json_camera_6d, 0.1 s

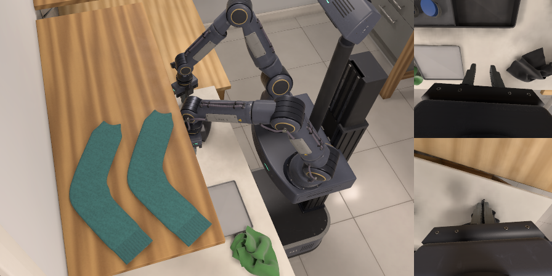R -98 -168 1886, -3 57 82, 79 -49 37, 5. L -54 36 1565, -3 57 82, -22 -80 55, 32. Base. Camera 1466, 3 -57 -82
{"right": {"position": [-0.098, -0.168, 1.886], "rotation": [-0.614, -0.658, 0.436, 0.789, -0.490, 0.372], "gripper": 0.005}, "left": {"position": [-0.054, 0.036, 1.565], "rotation": [-0.975, 0.165, -0.150, -0.221, -0.802, 0.554], "gripper": 0.032}, "base": [0.000, 0.000, 0.000]}

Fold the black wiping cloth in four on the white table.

{"right": {"position": [-0.098, -0.168, 1.887], "rotation": [-0.614, -0.659, 0.435, 0.789, -0.490, 0.371], "gripper": 0.007}, "left": {"position": [-0.056, 0.034, 1.568], "rotation": [-0.975, 0.165, -0.150, -0.221, -0.802, 0.555], "gripper": 0.032}, "base": [0.000, 0.000, 0.000]}
